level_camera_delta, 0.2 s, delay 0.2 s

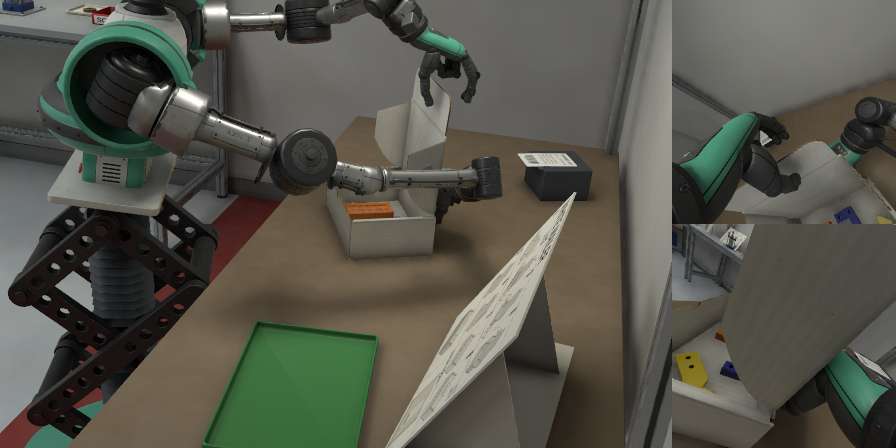R 215 694 1477, -23 92 31, -9 -33 94, 35, tips 15 21 124, 24 72 126, 7 72 125, -10 40 66, -22 39 60. L 226 460 1483, 12 99 3, -98 13 -16, 55, tips 15 -12 124, 24 -81 125, 6 -82 125, -10 -40 66, -21 -39 60. Base. Camera 748, 2 44 90, 100 -4 0

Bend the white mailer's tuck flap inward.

R500500500500500500501t500500500i500500500m500500500l500500500 L495500501500499500489t500494500i500505500m501505500r500500500l500500500 B500500500
